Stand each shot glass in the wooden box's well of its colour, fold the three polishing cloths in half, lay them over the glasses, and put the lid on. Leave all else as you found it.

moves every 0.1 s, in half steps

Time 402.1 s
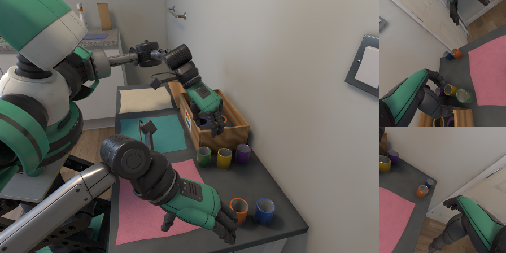C534 R501599311500600500600500504096t515488623i521606624m504606625r487607622l472604602e413573257 L511598388513598513433499574057t515489625i524417626m506417626r490460566l479461559e458568478

L497534488t500501500
L498540494
L500542498
L500542500
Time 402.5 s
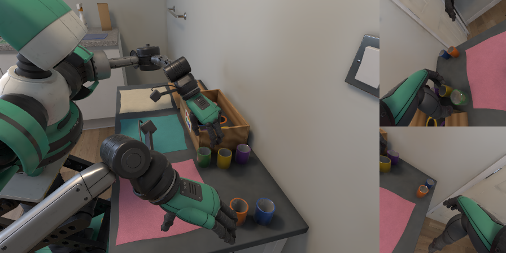C534 R501599311500600500600500504096t515488623i521606624m504606625r487607622l472604602e413573257 L511606387513598512432500573057t515489625i524417626m506417626r490460566l479461559e459571477

L500532500
L498520500
hold
hold
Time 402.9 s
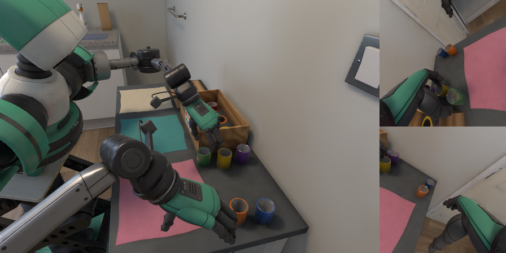C534 R501599311500600500600500504096t515488623i521606624m504606625r487607622l472604602e413573257 L511610387513598512432500573057t515490625i524417626m506417626r490460566l479461559e458574478

hold
L500502502500498502500
L500508502
L498514500
L496520500
